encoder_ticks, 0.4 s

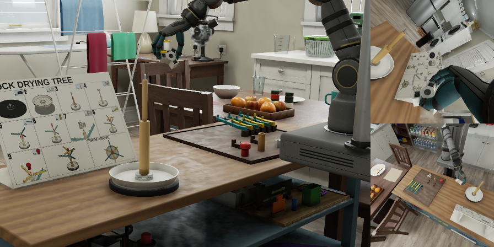R joints -4 19 34 85 3 36 -37, 498 314 332, 22 0 -98, 45 89 10, 39, tips 13 13 105, 17 63 105, 3 64 106. Torso joints 578. Base. Camera -715 1465 495, 69 -70 -21, -71 -70 2
2006,2268,2433,3020,2087,2458,1629,39,13,13,105,17,63,105,3,64,106,578,0,0,2048

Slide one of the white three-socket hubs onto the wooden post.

1751,2254,2248,3014,1949,2299,2168,24,13,30,102,18,52,103,3,58,104,578,0,0,2048
